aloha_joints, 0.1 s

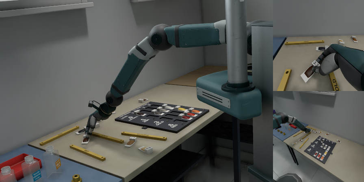R joints -40 81 60 -4 53, 615 505 23, -8 55 -83, 99 -1 -11, 7, tips 15 31 124, 15 63 125, 6 44 71. Torso joints 799. Base. Camera -780 707 582, 92 -30 -26, -34 -93 -11
[-0.690, 1.411, 1.043, -0.072, 0.925, 0.07, 0.015, 0.031, 0.124, 0.015, 0.063, 0.125, 0.006, 0.044, 0.071, 0.799, 0.000, 0.000, 0.000]

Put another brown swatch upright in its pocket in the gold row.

[-0.691, 1.419, 0.996, 0.007, 0.834, 0.00, 0.015, 0.039, 0.122, 0.016, 0.057, 0.123, 0.006, 0.044, 0.069, 0.799, 0.000, 0.000, 0.000]
